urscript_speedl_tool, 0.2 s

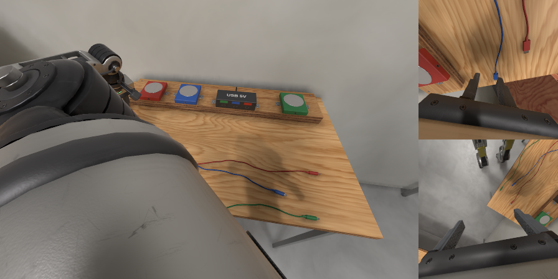R 354 31 19, 0 100 0, -60 0 80, 110. L -334 405 471, -26 95 17, -63 -4 -77, 37. Base. Head 53 52. Camera 509, 0 79 62, 100 0 0

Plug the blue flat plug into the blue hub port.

speedl(in_tool([0.000, 0.000, 0.000, 0.00, 0.00, 0.00]), a=5) # right
rq_move(0) # right
speedl(in_tool([-0.128, 0.095, 0.147, -0.10, -0.05, -0.56]), a=5) # left
rq_move(169) # left
set_base([0.000, 0.000, 0.00])
set_head([0.00, 0.00])
